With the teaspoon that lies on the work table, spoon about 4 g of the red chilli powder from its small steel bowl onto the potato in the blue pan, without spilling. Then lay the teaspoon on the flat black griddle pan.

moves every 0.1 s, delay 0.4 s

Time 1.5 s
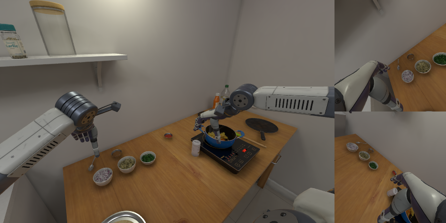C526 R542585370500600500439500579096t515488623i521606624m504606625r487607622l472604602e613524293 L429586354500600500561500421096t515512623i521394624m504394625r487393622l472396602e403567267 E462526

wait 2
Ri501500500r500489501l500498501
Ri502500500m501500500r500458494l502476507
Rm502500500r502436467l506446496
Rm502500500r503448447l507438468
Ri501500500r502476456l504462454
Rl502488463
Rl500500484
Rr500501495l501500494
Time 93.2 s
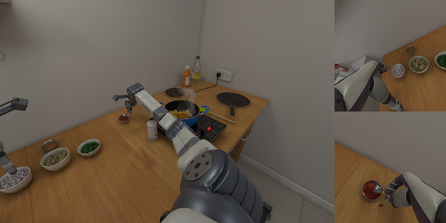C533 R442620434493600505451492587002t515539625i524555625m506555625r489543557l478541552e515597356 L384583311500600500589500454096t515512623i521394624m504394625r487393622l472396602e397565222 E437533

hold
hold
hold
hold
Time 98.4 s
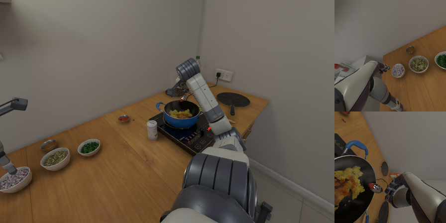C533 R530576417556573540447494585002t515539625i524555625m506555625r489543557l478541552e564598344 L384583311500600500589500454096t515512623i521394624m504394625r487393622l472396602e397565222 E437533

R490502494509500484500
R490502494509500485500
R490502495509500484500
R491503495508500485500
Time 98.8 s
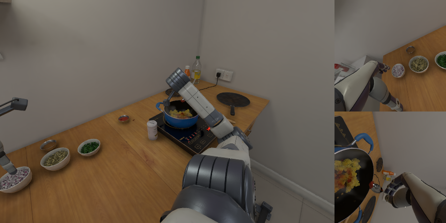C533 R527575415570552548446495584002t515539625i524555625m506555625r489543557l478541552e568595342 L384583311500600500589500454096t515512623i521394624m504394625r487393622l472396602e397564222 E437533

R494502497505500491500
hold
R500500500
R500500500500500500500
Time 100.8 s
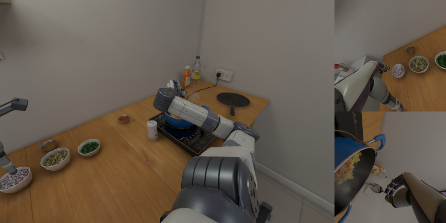C533 R523575412581522554445497583002t515539625i524555625m506555625r489543557l478541552e570590343 L384583311500600500589500454096t515512623i521394624m504394625r487393622l472396602e397565222 E437533

hold
hold
hold
hold
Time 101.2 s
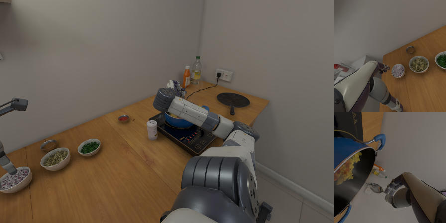C533 R523575412581522554445497583002t515539625i524555625m506555625r489543557l478541552e570590343 L384583311500600500589500454096t515512623i521394624m504394625r487393622l472396602e397565222 E437533

Re504489502
Re508480503
Re508475504
Re508477503
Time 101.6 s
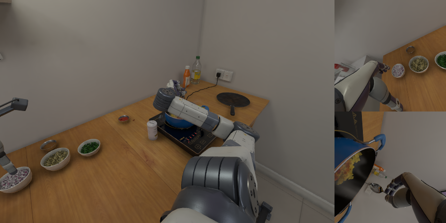C533 R523575412581522554445497583002t515539625i524555625m506555625r489543557l478541552e570590343 L384583311500600500589500454096t515512623i521394624m504394625r487393622l472396602e397565222 E437533

R500500500e505479503
Re505481502
Re504480502
Re503481502
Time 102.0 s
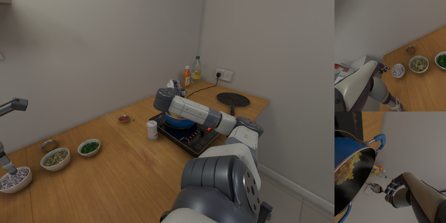C533 R523575412581522554445497583002t515539625i524555625m506555625r489543557l478541552e573581344 L384583311500600500589500454096t515512623i521394624m504394625r487393622l472396602e397565222 E437533

Re502483502
Re501483502
hold
hold
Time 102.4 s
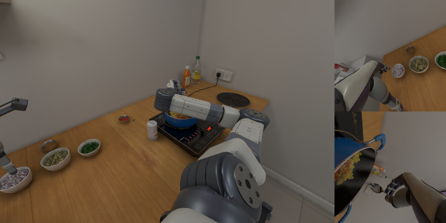C533 R523575412581522554445497583002t515539625i524555625m506555625r489543557l478541552e575573345 L384583311500600500589500454096t515512623i521394624m504394625r487393622l472396602e397565222 E437533

hold
hold
hold
hold
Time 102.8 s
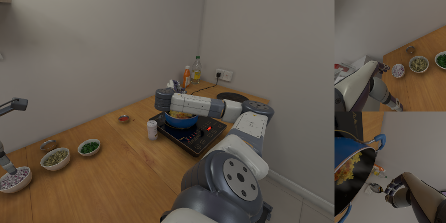C533 R523575412581522554445497583002t515539625i524555625m506555625r489543557l478541552e576569346 L384583311500600500589500454096t515512623i521394624m504394625r487393622l472396602e397565222 E437533

hold
hold
hold
hold
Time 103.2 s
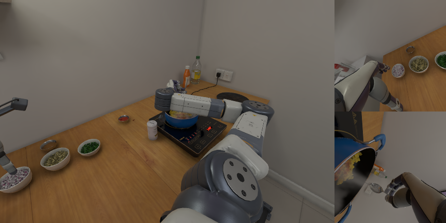C533 R522575412581522554445497583002t515539625i524555625m506555625r489543557l478541552e576569346 L384583311500600500589500454096t515512623i521394624m504394625r487393622l472396602e397565222 E437533

hold
hold
hold
hold
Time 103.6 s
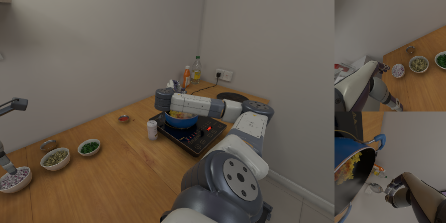C533 R523575412581522554445497583002t515539625i524555625m506555625r489543557l478541552e576569346 L384583311500600500589500454096t515512623i521394624m504394625r487393622l472396602e397565222 E437533

hold
hold
hold
hold
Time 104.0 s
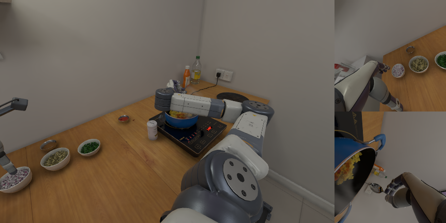C533 R523575412581522554445497583002t515539625i524555625m506555625r489543557l478541552e576569346 L384583311500600500589500454096t515512623i521394624m504394625r487393622l472396602e397565222 E437533

hold
hold
hold
hold
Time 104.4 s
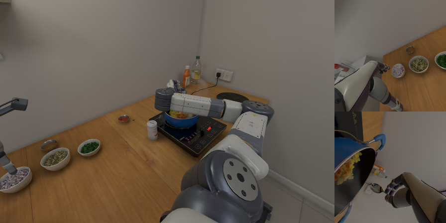C533 R523575412581522554445497583002t515539625i524555625m506555625r489543557l478541552e576569346 L384583311500600500589500454096t515512623i521394624m504394625r487393622l472396602e397565222 E437533

hold
hold
hold
hold
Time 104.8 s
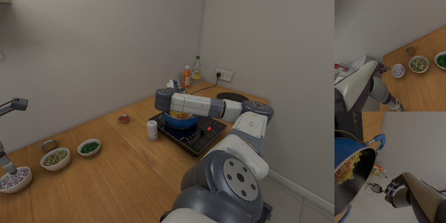C533 R523575412581522554445497583002t515539625i524555625m506555625r489543557l478541552e576569346 L384583311500600500589500454096t515512623i521394624m504394625r487393622l472396602e397565222 E437533

hold
hold
hold
hold
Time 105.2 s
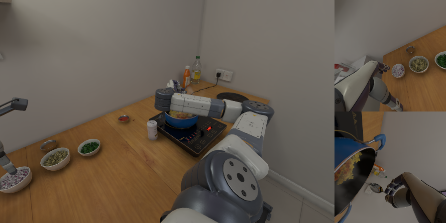C533 R523575412581522554445497583002t515539625i524555625m506555625r489543557l478541552e576569346 L384583311500600500589500454096t515512623i521394624m504394625r487393622l472396602e397565222 E437533

hold
hold
hold
hold
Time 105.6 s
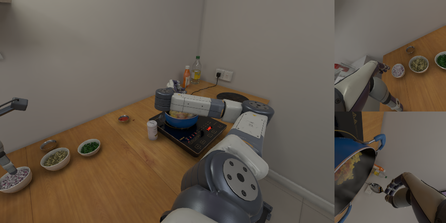C533 R523575412581522554445497583002t515539625i524555625m506555625r489543557l478541552e576569346 L384583311500600500589500454096t515512623i521394624m504394625r487393622l472396602e397565222 E437533

hold
hold
hold
hold
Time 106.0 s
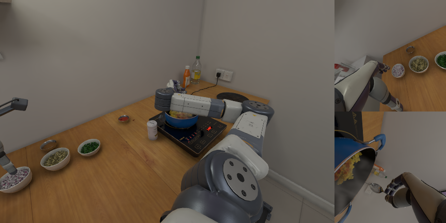C533 R523575412581522554445497583002t515539625i524555625m506555625r489543557l478541552e576569346 L384583311500600500589500454096t515512623i521394624m504394625r487393622l472396602e397565222 E437533

hold
hold
hold
hold
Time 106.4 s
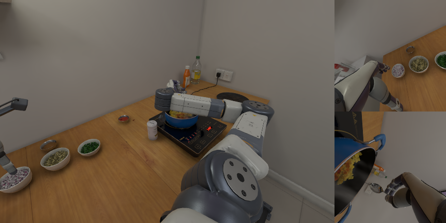C533 R523575412581522554445497583002t515539625i524555625m506555625r489543557l478541552e576569346 L384583311500600500589500454096t515512623i521394624m504394625r487393622l472396602e397565222 E437533

hold
hold
hold
hold
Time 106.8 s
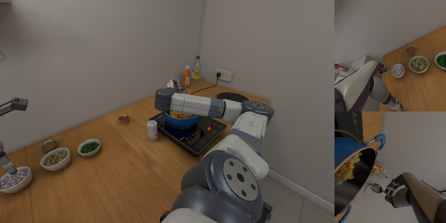C533 R523575412581522554445497583002t515539625i524555625m506555625r489543557l478541552e576569346 L384583311500600500589500454096t515512623i521394624m504394625r487393622l472396602e397565222 E437533

Re499509499
Re497515499
Re498519498
Re497519498
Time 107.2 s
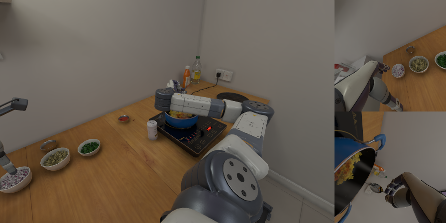C533 R523575412581522554445497583002t515539625i524555625m506555625r489543557l478541552e576569346 L384583311500600500589500454096t515512623i521394624m504394625r487393622l472396602e397565222 E437533

Re495521498
Re494522498
Re493523497
Re491524497
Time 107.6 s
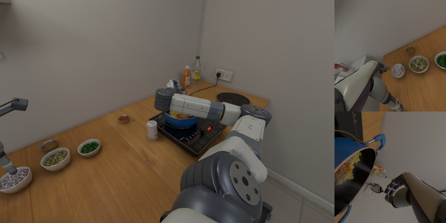C533 R523575412581522554445497583002t515539625i524555625m506555625r489543557l478541552e575576345 L384583312500600500589500454096t515512623i521394624m504394625r487393622l472396602e397565222 E437533

Re491525496
Re488526496
Re487527495
Re485529494
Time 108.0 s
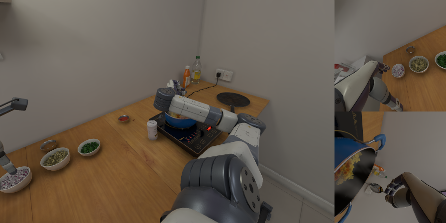C533 R523575412581522554445497583002t515539625i524555625m506555625r489543557l478541552e572585344 L384583312500600500589500454096t515512623i521394624m504394625r487393622l472396602e397564222 E437533

Re482530494
Re480530493
Re478529492
Re476528492
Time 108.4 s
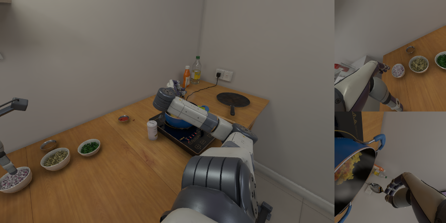C533 R523575412581522554445497583002t515539625i524555625m506555625r489543557l478541552e566597342 L384583311500600500589500454096t515512623i521394624m504394625r487393622l472396602e397565222 E437533

Re473528491
Re471527490
Re469525490
Re467523489
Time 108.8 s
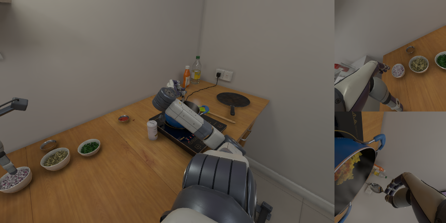C533 R523575412581522554445497583002t515539625i524555625m506555625r489543557l478541552e557609339 L384583311500600500589500454096t515512623i521394624m504394625r487393622l472396602e397565222 E437533

Re465521489
R495499501e468513494
R500500501
hold
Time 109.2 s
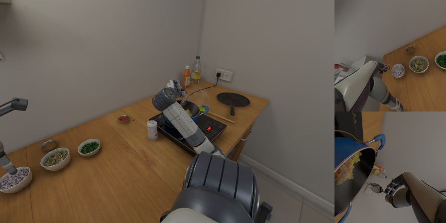C533 R523575412581522554445497583002t515539625i524555625m506555625r489543557l478541552e544620335 L384583311500600500589500454096t515512623i521394624m504394625r487393622l472396602e397565222 E437533

hold
R500500501
hold
hold
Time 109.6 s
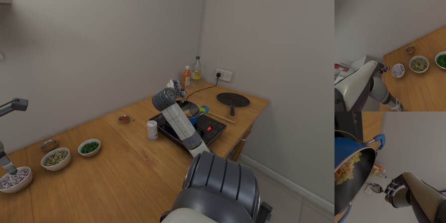C534 R520576410581522555444497583002t515539625i524555625m506555625r489543557l478541552e542621333 L382585308500600500589500455096t515512623i521394624m504394625r487393622l472396602e396566219 E437533

hold
hold
hold
hold
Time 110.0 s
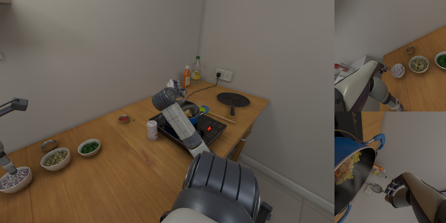C533 R523575412581522554445497583002t515539625i524555625m506555626r489543557l478541552e544620335 L384583312500600500589500454096t515512623i521394624m504394625r487393622l472396602e397565222 E437533

hold
hold
hold
hold
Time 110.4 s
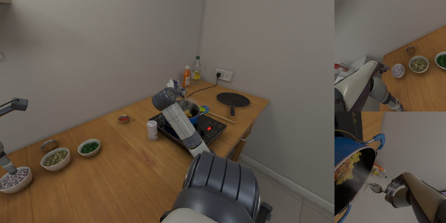C533 R523575412581522554445497583002t515539625i524555625m506555625r489543557l478541552e544620335 L384583312500600500589500454096t515512623i521394624m504394625r487393622l472396602e397565222 E437533

hold
hold
hold
hold
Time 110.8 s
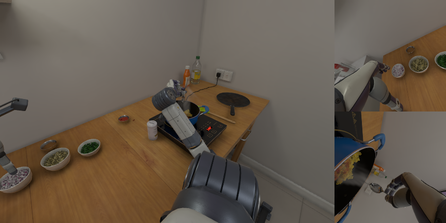C533 R523575412581522554445497583002t515539625i524555625m506555625r489543557l478541552e544620335 L384583311500600500589500454096t515512623i521394624m504394625r487393622l472396602e397565222 E437533

hold
hold
hold
hold
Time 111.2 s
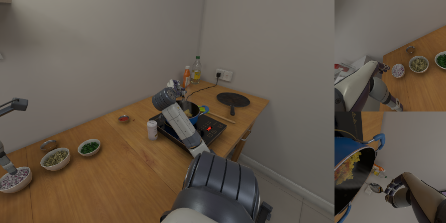C533 R523575412581522554445497583002t515539625i524555625m506555625r489543557l478541552e544620335 L384583311500600500589500454096t515512623i521394624m504394625r487393622l472396602e397565222 E437533

hold
hold
hold
hold
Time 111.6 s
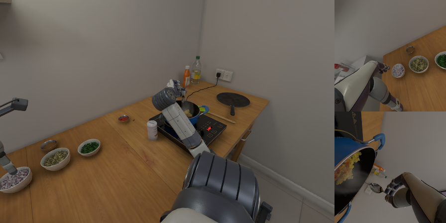C533 R523575412581522554445497583002t515539625i524555625m506555625r489543557l478541552e544620335 L384583311500600500589500454096t515512623i521394624m504394625r487393622l472396602e397565222 E437533

hold
hold
hold
hold
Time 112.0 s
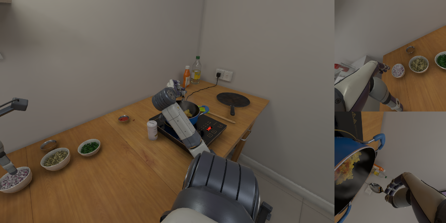C533 R523575412581522554445497583002t515539625i524555625m506555626r489543557l478541552e544620335 L384583311500600500589500454096t515512623i521394624m504394625r487393622l472396602e397565222 E437533

hold
hold
hold
hold
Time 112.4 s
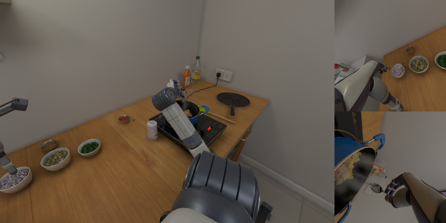C533 R523575412581522554445497583002t515539625i524555625m506555625r489543557l478541552e544620335 L384583311500600500589500454096t515512623i521394624m504394625r487393622l472396602e397565222 E437533

hold
hold
hold
hold
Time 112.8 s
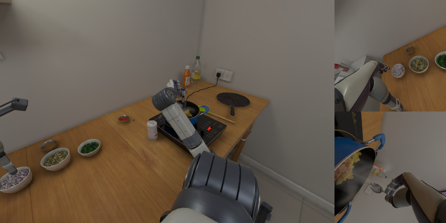C533 R523575412581522554445497583002t515539625i524555625m506555626r489543557l478541552e544620335 L384583311500600500589500454096t515512623i521394624m504394625r487393622l472396602e397565222 E437533

hold
hold
hold
hold
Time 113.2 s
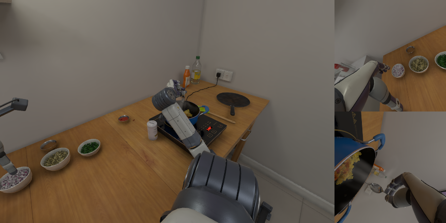C533 R523575412581522554445497583002t515539625i524555625m506555626r489543557l478541552e544620335 L384583311500600500589500454096t515512623i521394624m504394625r487393622l472396602e397565222 E437533

hold
hold
hold
hold
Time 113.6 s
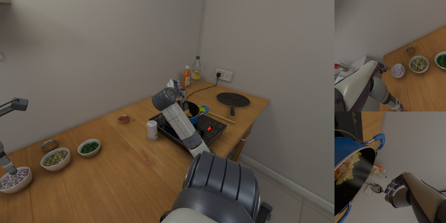C533 R523575412581522554445497583002t515539625i524555625m506555625r489543557l478541552e544620335 L384583311500600500589500454096t515512623i521394624m504394625r487393622l472396602e397565222 E437533

hold
hold
hold
hold
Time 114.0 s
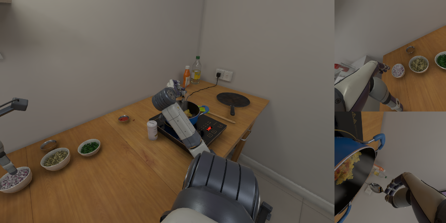C533 R523575412581522554445497583002t515539625i524555625m506555625r489543557l478541552e544620335 L384583311500600500589500454096t515512623i521394624m504394625r487393622l472396602e397565222 E437533

hold
hold
hold
hold
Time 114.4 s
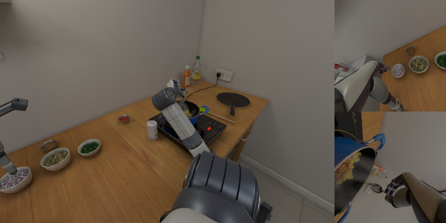C533 R523575412581522554445497583002t515539625i524555625m506555625r489543557l478541552e544620335 L384583311500600500589500454096t515512623i521394624m504394625r487393622l472396602e397565222 E437533

hold
hold
hold
hold
